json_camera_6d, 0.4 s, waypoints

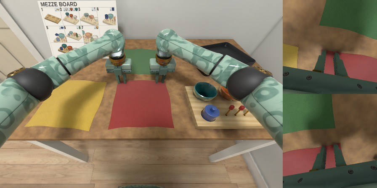R 95 -70 600, 1 62 78, 100 -2 1, 21. L -100 -68 598, 0 63 78, 100 -1 0, 21. Base. Head 0 52. Camera 440, 0 -62 -78
{"right": {"position": [0.095, -0.070, 0.600], "rotation": [-0.019, -0.783, 0.622, 1.000, -0.020, 0.006], "gripper": 0.021}, "left": {"position": [-0.100, -0.068, 0.598], "rotation": [-0.009, -0.780, 0.626, 1.000, -0.009, 0.003], "gripper": 0.021}, "base": [0.000, 0.000, 0.000], "head": [0.001, 0.901]}

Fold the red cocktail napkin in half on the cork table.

{"right": {"position": [0.089, -0.069, 0.601], "rotation": [-0.010, -0.783, 0.622, 1.000, -0.012, 0.001], "gripper": 0.015}, "left": {"position": [-0.094, -0.067, 0.600], "rotation": [0.003, -0.782, 0.623, 1.000, -0.004, -0.010], "gripper": 0.015}, "base": [0.000, 0.000, 0.001], "head": [0.001, 0.901]}
